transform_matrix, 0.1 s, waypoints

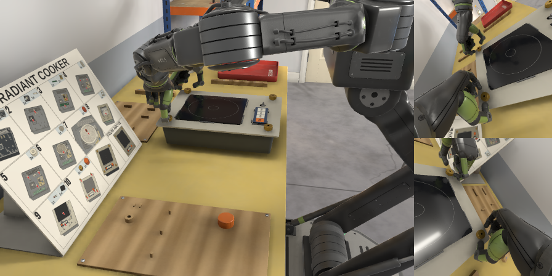R 501 -112 74, 0 -2 -100, 85 53 -1, 20, tips 17 22 106, 17 71 107, 6 43 74, -10 39 64, -22 40 57. L 507 102 75, -1 0 -100, -21 98 1, 20, tips 17 -22 106, 17 -72 107, 6 -43 74, -10 -40 64, -22 -40 57. Base. Camera 230 984 506, 16 -87 -47, -98 -18 0
right matrix: -0.531 0.847 -0.005 0.501 0.847 0.531 -0.017 -0.112 -0.012 -0.013 -1.000 0.074; gripper: 0.020; thumb: 0.017 0.022 0.106; index: 0.017 0.071 0.107; middle: 0.006 0.043 0.074; ring: -0.010 0.039 0.064; little: -0.022 0.040 0.057
left matrix: -0.977 -0.212 -0.010 0.507 -0.212 0.977 0.005 0.102 0.009 0.007 -1.000 0.075; gripper: 0.020; thumb: 0.017 -0.022 0.106; index: 0.017 -0.072 0.107; middle: 0.006 -0.043 0.074; ring: -0.010 -0.040 0.064; little: -0.022 -0.040 0.057
base: 0.000 0.000 0.000

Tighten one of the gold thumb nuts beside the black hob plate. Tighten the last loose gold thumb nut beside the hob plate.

right matrix: -0.812 0.583 0.001 0.504 0.583 0.812 -0.014 -0.112 -0.009 -0.011 -1.000 0.075; gripper: 0.021; index: 0.017 0.072 0.107; ring: -0.010 0.040 0.066; little: -0.022 0.040 0.058
left matrix: -0.822 -0.570 -0.005 0.506 -0.570 0.822 0.001 0.103 0.003 0.004 -1.000 0.075; gripper: 0.021; thumb: 0.017 -0.022 0.107; middle: 0.006 -0.043 0.073; ring: -0.010 -0.040 0.066; little: -0.022 -0.040 0.058
base: 0.001 0.000 0.000
